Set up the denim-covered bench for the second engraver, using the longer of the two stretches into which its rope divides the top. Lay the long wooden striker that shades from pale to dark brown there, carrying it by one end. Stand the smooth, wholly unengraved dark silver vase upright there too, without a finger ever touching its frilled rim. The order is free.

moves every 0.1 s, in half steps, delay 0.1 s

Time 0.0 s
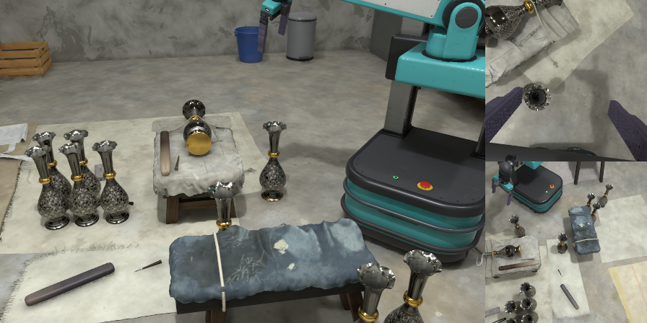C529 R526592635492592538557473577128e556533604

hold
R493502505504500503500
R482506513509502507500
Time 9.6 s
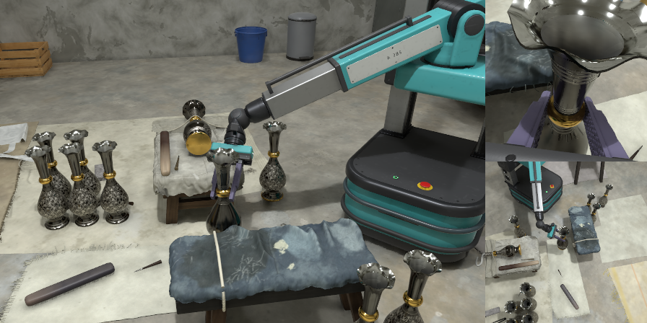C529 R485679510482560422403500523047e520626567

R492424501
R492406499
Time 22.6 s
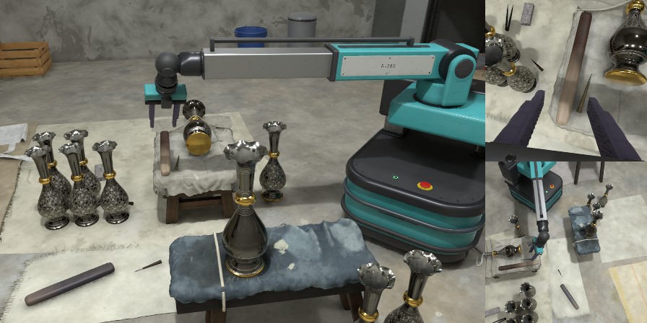C529 R432651581479588542596509527064e471590554

R500546500e500546502
R500544500e498544502
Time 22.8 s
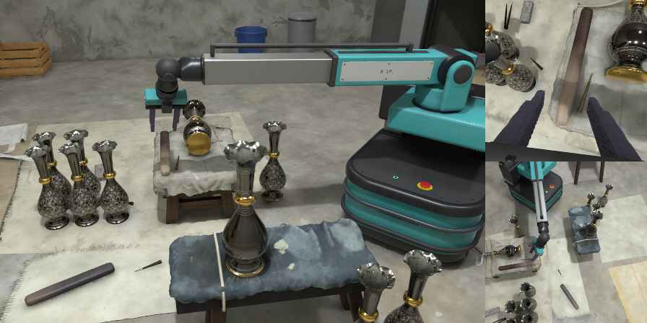C529 R432656581479588542596509527064e471595555

R500540500e500540500
R500534500e500536500
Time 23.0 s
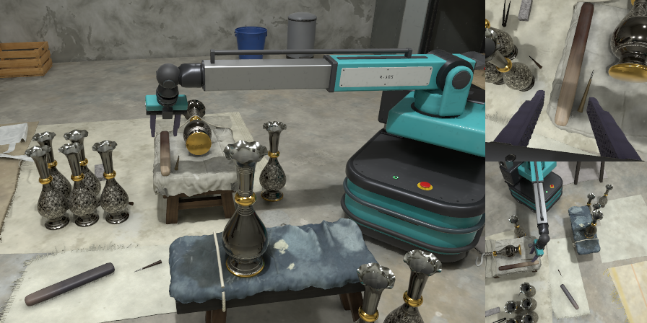C529 R432660581479588542596509527064e471599554

R500540500e500540502
R500538500e500538502
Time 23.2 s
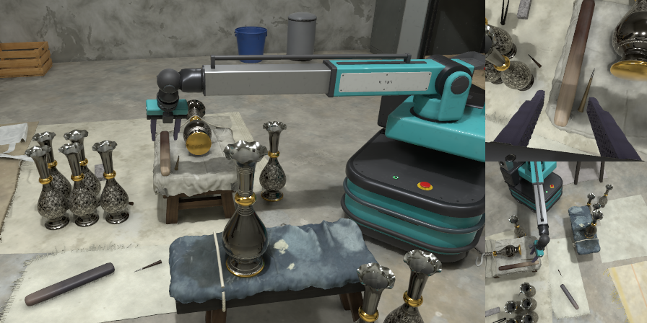C529 R432664581479588542596509527064e471603554

R500538500e500538500
R500538500e500540502
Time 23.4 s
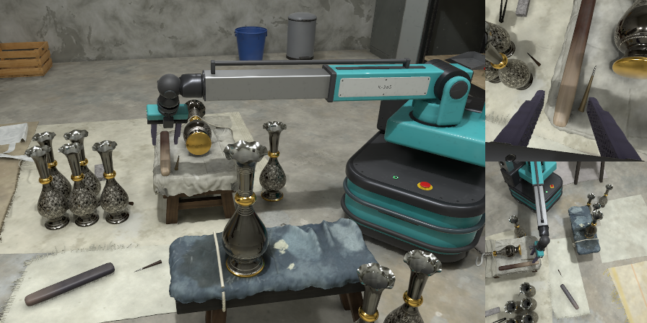C529 R432667581479588542596509527064e471605555

R500538500e500540502
R500530500e500532500
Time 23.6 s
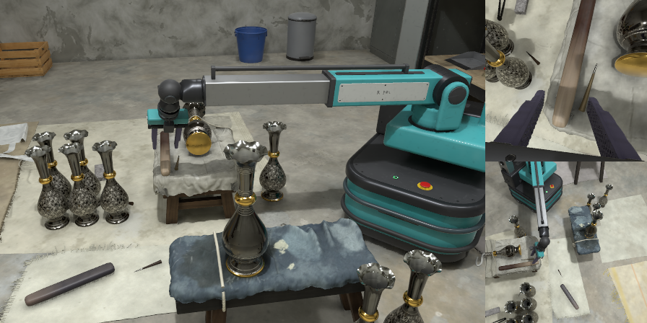C529 R432671581479588542596509527064e471609555

R500518500
R500508500
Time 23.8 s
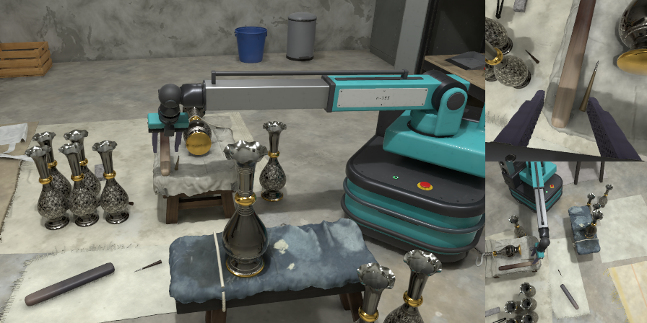C529 R432674581479588542596509527064e471613555

hold
hold
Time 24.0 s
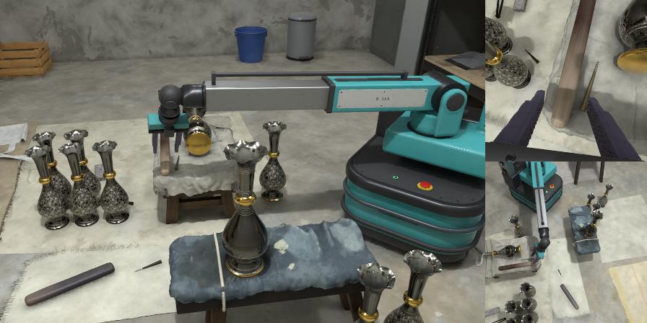C529 R432674581479588543596509527064e471614555

hold
R496512512504500501484
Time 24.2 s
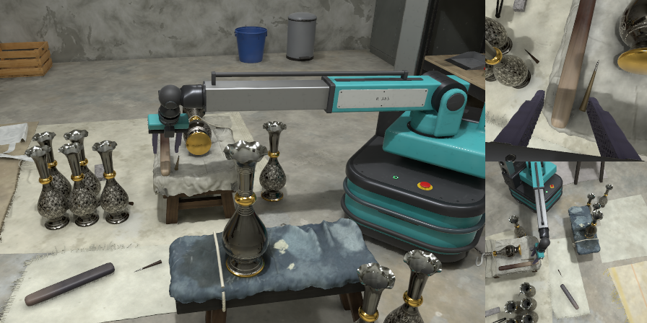C529 R432674581479588543596509527064e471614555

R492526523508500501500
R489540533512500502500
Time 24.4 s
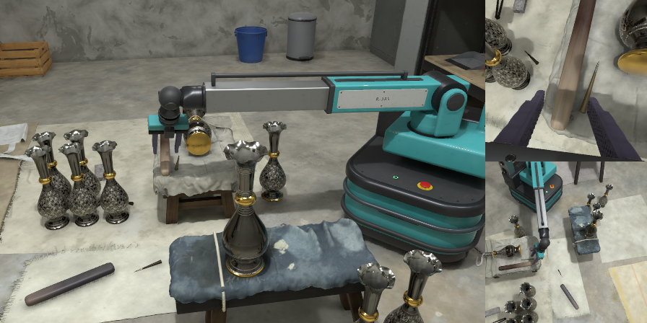C529 R431677583479587545596509527062e470617555

R486544536514500504500
R489546533512500504500
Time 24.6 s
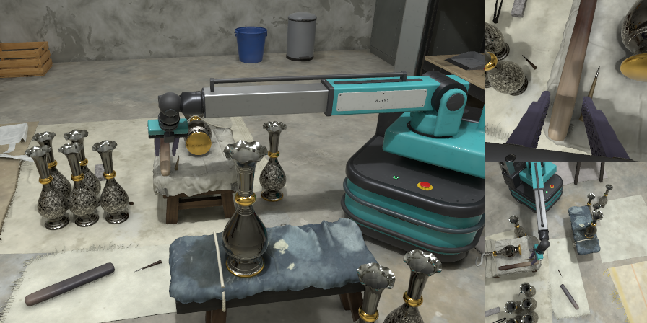C529 R430680586479585548596509528048e470619555

R490546523508500501500
R494542513
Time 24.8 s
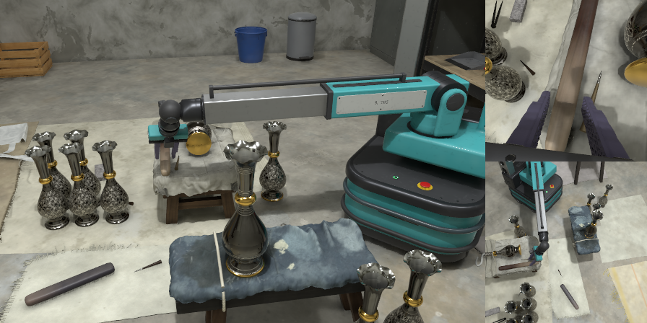C529 R428686589478583551596508528048e469627557

R495536509502500500500
R497528506
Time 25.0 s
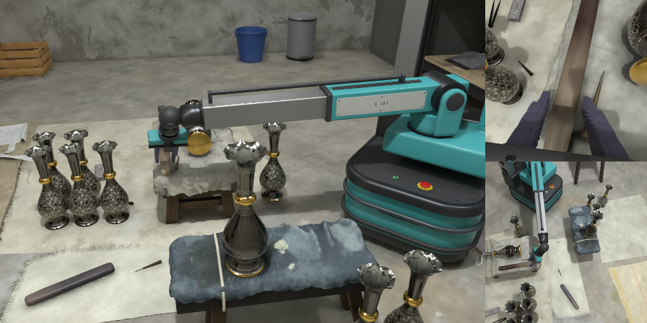C529 R428689590478583552596508528048e468629557

R498522502
hold
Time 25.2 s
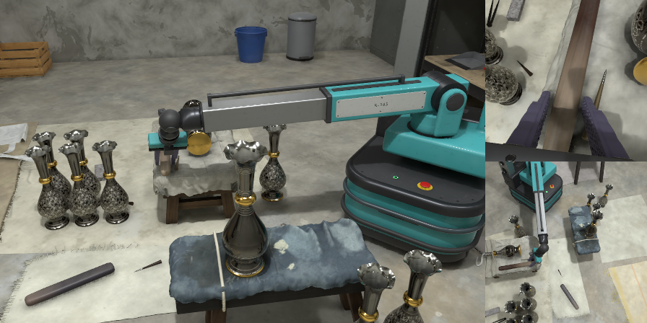C529 R428693591478582552596508528048e468633557

R500504500
R500502500500500500460
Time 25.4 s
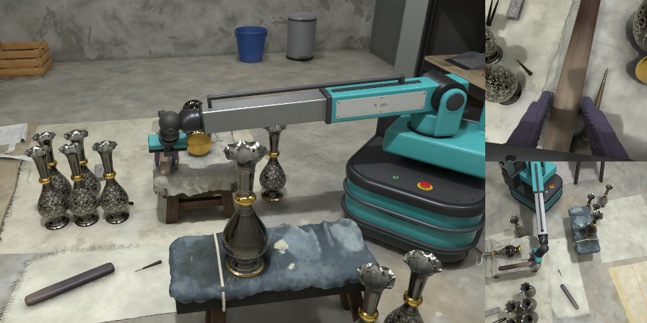C529 R428693591478582552596508528048e468634557

R500502500500500500460
R500502500500500500460
hold
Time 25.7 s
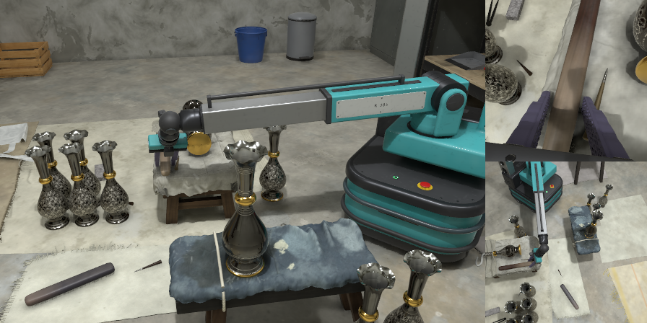C529 R428693591478582552596508528042e468634557

R498502500500498500490
R498502500500498502490
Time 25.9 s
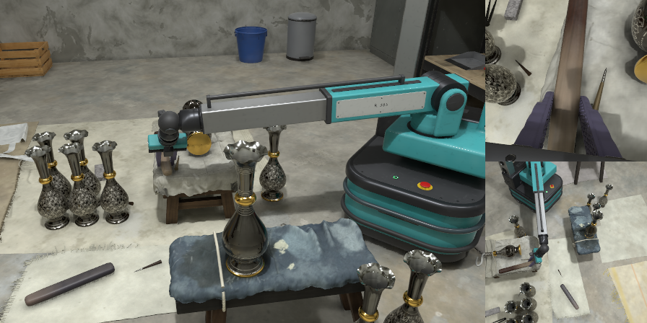C529 R428693591479582552596508527038e468634557

R498502500500498502490
R500498500
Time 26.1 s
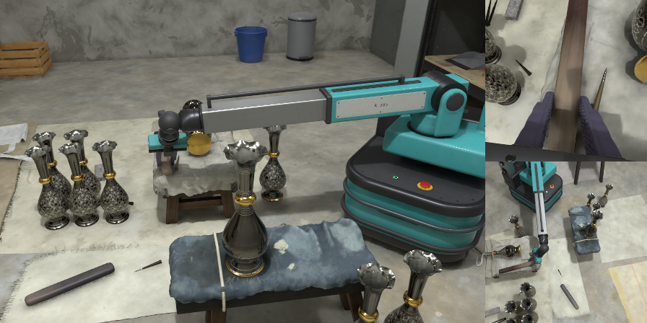C529 R428693591478582552596508528038e468634557

R500494502
R500488502
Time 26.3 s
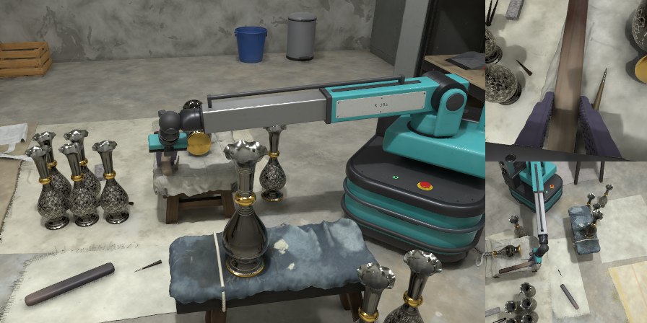C529 R428693591478582552596508528037e468634557

R500482502
R502470500
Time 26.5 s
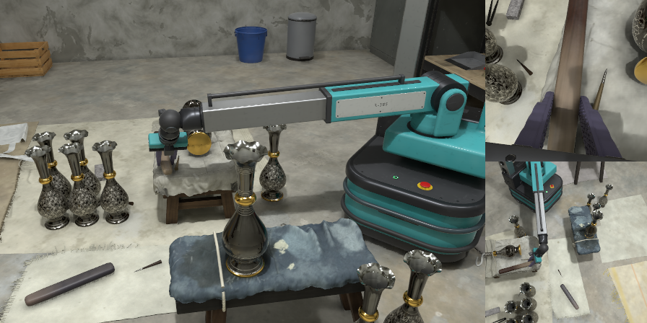C529 R428692591478583551596509528037e468633558

R504458501
R504442501504500501500
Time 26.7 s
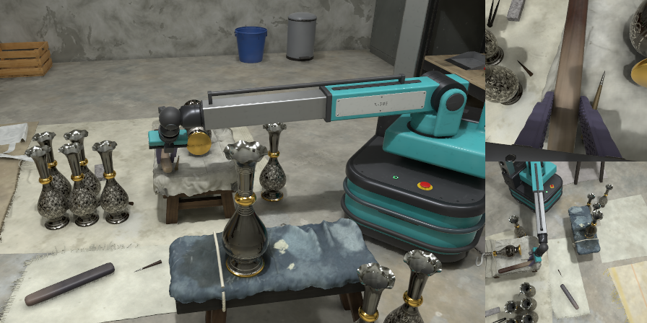C529 R428688591478583551596509528037e469628558

R504436501
R504438501
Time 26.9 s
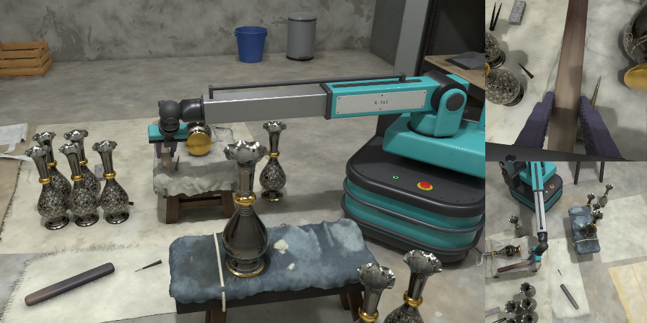C529 R429681591478583552596508528037e469623558

R504444503
R504454503
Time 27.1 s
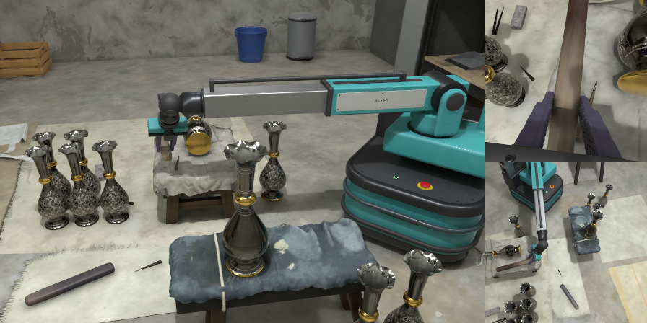C529 R429675591478583552596508528037e469618558

R504464503
R502478500
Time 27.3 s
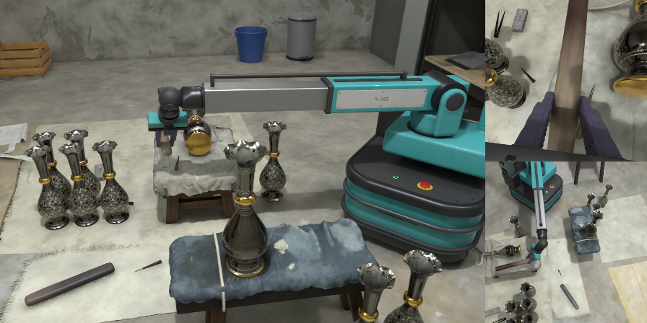C529 R429672591478583552596508528037e470615558

hold
hold
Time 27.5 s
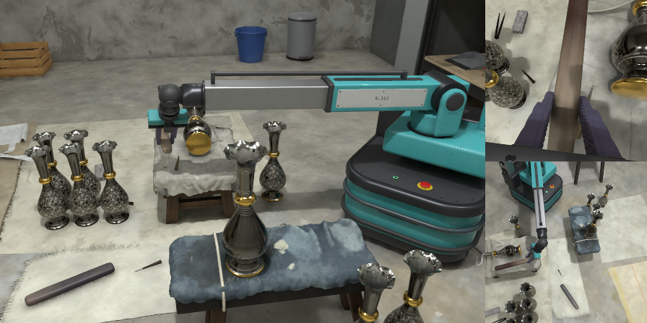C529 R429671591478583552596508528037e470614558

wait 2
R508488489
R516478474504498501500
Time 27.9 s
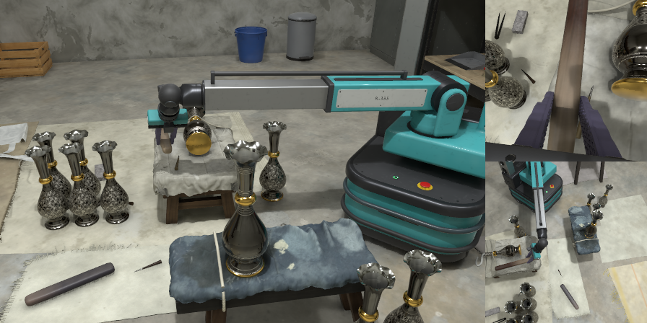C529 R430671591478583552596508528037e470613557

R527472456504494501500
R534474440502492500500
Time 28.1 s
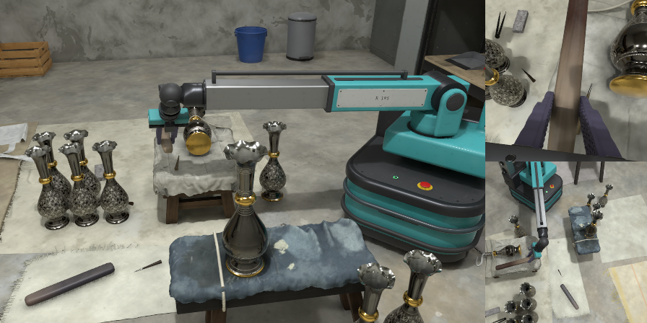C529 R432668588477582552595508529037e473611553

R541476421502488500500
R545482406502486498500
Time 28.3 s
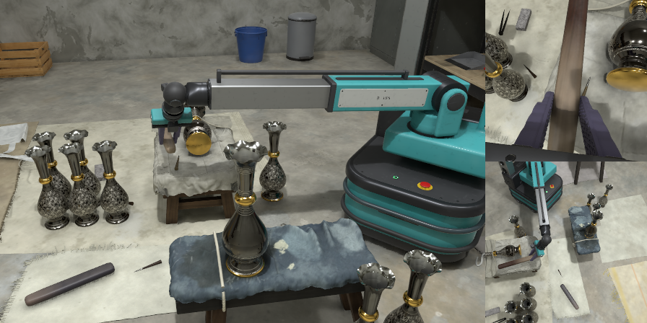C529 R434666583476582552595508531037e476610551

R550488399502484498500
R550490399502482498500
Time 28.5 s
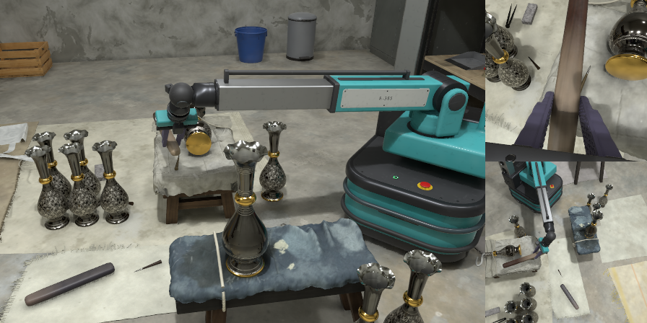C529 R440664571473582550592507538037e485608539

R552494399502480500500
R555496397502480498500
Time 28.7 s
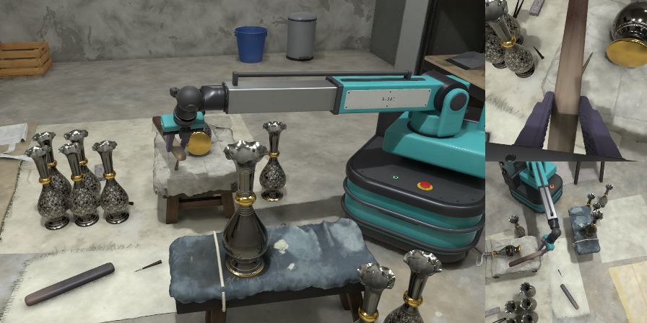C529 R446664560470582548590507544037e493608531

R558498400502480498500
R560498402502480498500
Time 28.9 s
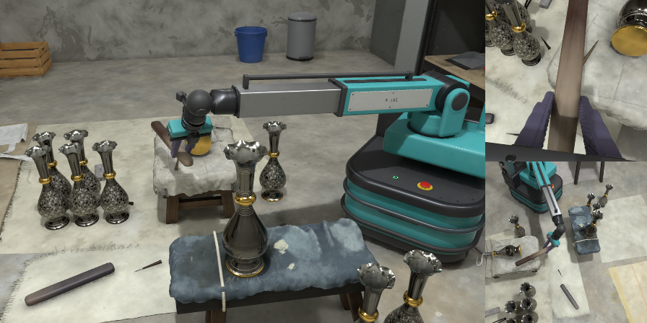C529 R452664549467582546586506551037e500608523

R564498403502480500500
R567498405502480500500
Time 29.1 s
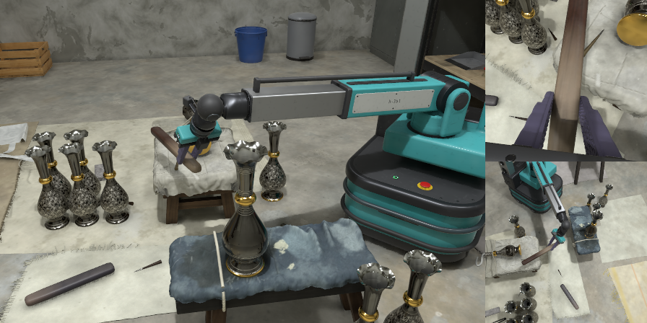C529 R458664539464582544582506557037e509608516

R571498408502478498500
R573498410502478498500
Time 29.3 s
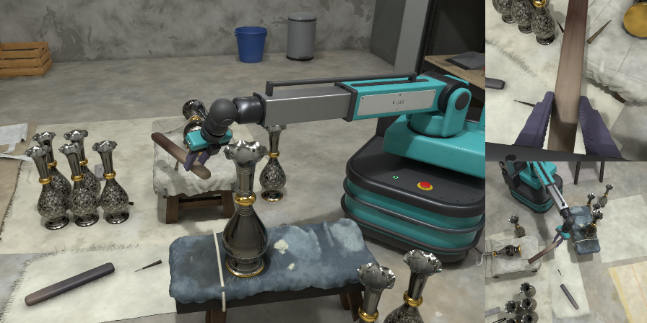C529 R465664529461582542578505563037e517608509

R574498412502478498500
R576498415502480500500
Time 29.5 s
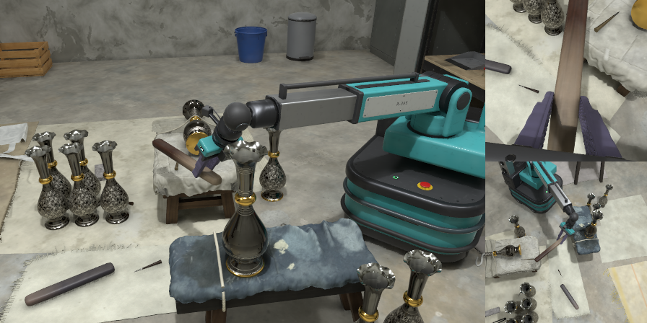C529 R471664522459582539573504568037e522608506

R580498417502478500500
R583500420502478498500
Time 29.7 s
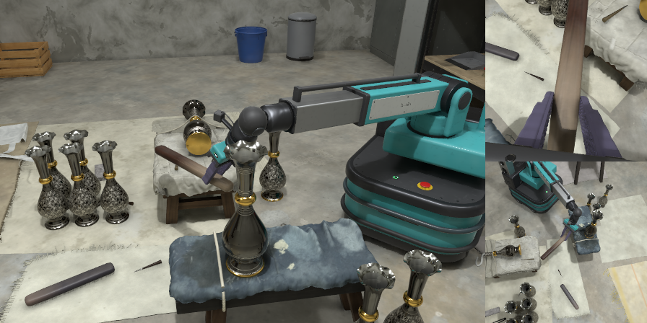C529 R481664511456582536567504574037e536608498

R587500423502478498500
R589500425502478500500
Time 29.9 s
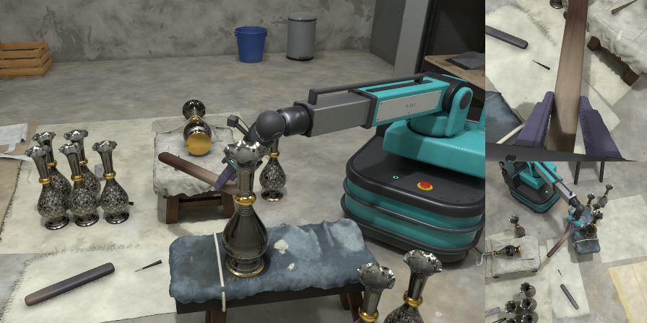C529 R490664503453582532560503580037e545608494

R592498429502476500500
R593498434502476498500
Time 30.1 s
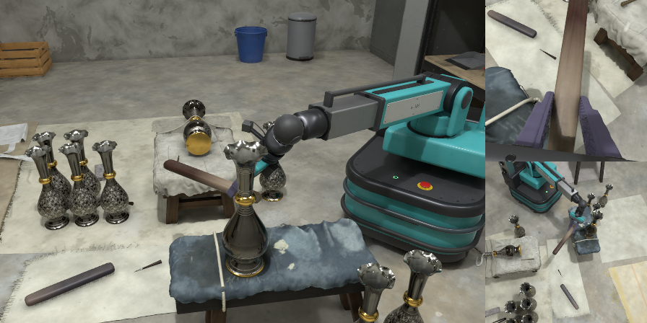C529 R500664495451582529553502585037e556608490

R597498436502476498500
R599500439502476500500
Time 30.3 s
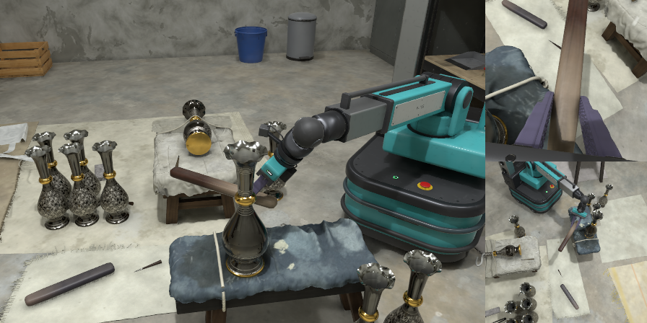C529 R509664488449583525545501589037e566608487

R602502443502476500500
R603506447502476500500
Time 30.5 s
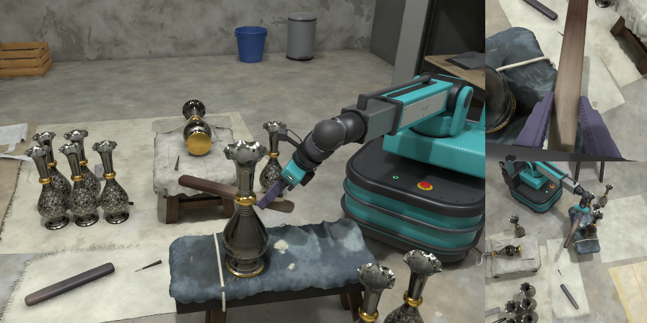C529 R517664483448582521539501592037e571608486

R603512451502476500500
R602518457502476498500
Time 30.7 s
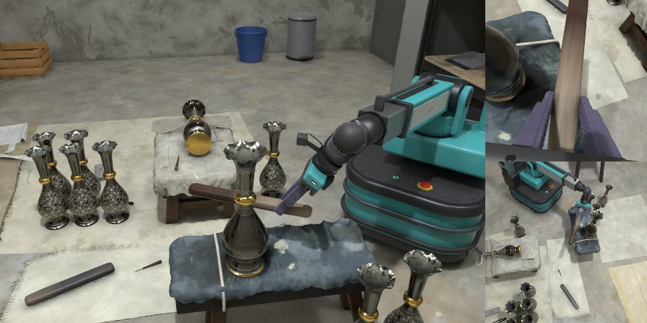C529 R531665476446582516529500596037e587610484

R595528464502476498500
R582538470502480500500
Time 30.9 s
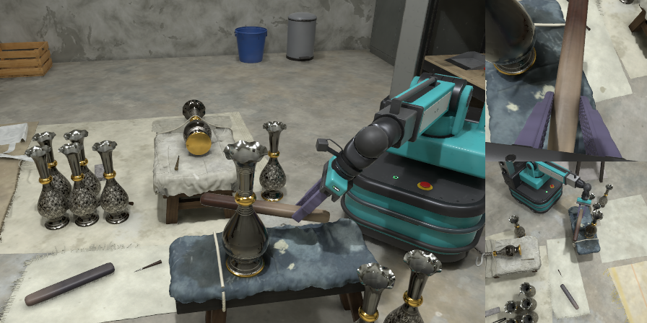C529 R541667472445583512520499598037e596612484

R560546481502486500500
R538548490500492500500
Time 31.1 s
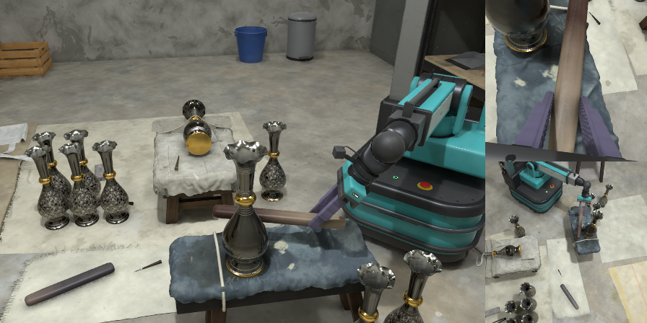C529 R550672469445583509513499599037e603616484

R521542495500494502500
R510532500
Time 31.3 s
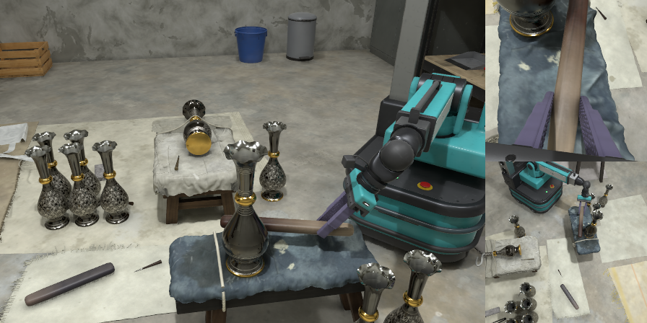C529 R553677468445583507511499599037e605620485

R504516501
hold
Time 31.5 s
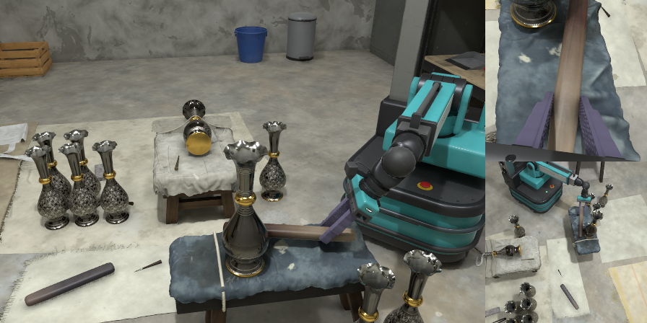C529 R554680468444583507510499600037e606622485

hold
hold
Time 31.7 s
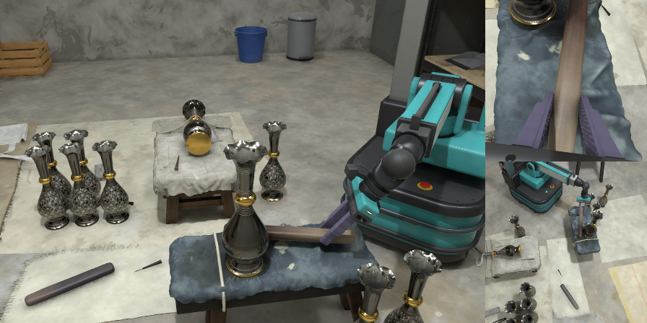C529 R554680468444583507510499600037e606622485

R498500500
R498504500
R500508500
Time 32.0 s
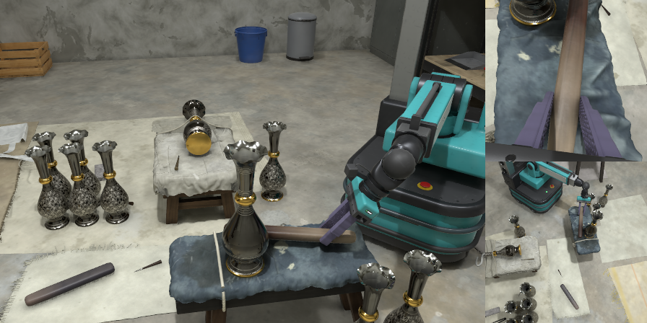C529 R554681468445583507510499600037e605623485

R500510500
R500510500500500502500
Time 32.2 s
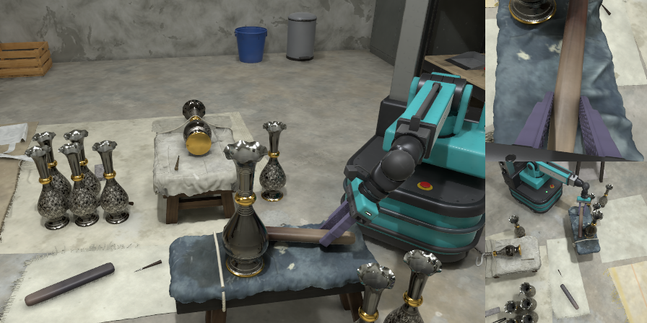C529 R554681468444583507510499600037e606623485

R500498500
hold
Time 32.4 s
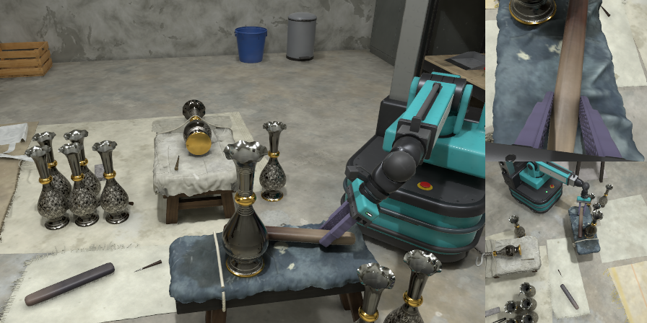C529 R554682468443582507510499599037e606623485

hold
hold
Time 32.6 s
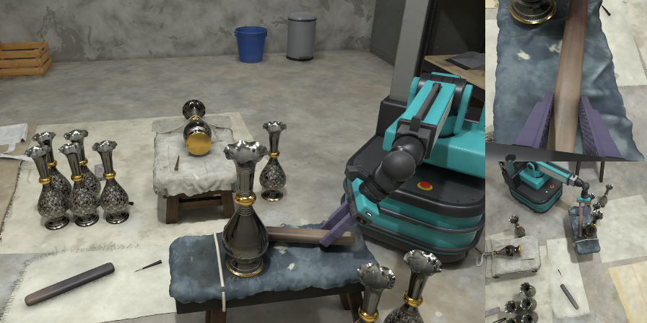C529 R554681468444583506510499600037e606623485

hold
hold
R500500500500500500523
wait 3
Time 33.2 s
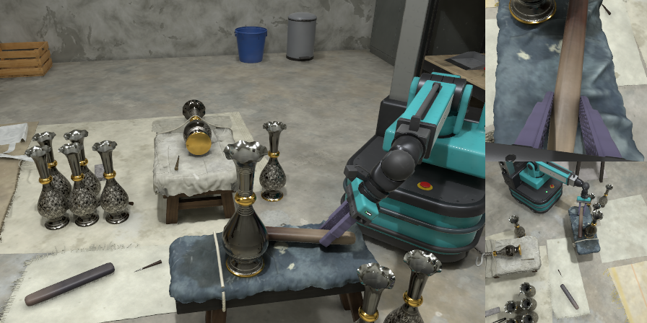C529 R554681468444583506510499599037e606623485

hold
hold
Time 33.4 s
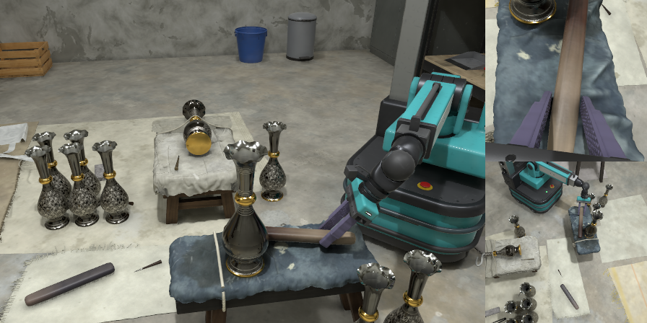C529 R554681468444583506510499600061e605623485

R502492500
R508476499
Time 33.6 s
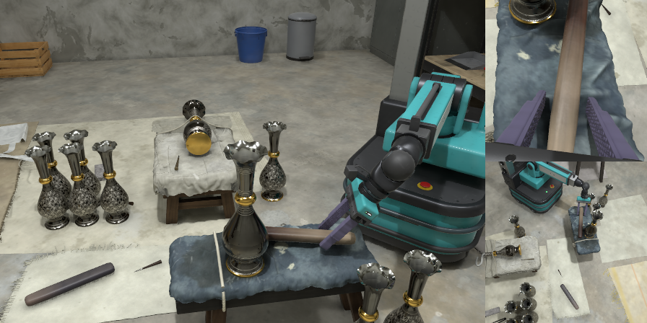C529 R554681468444583506510499599060e606623485

R516452499
R525428498
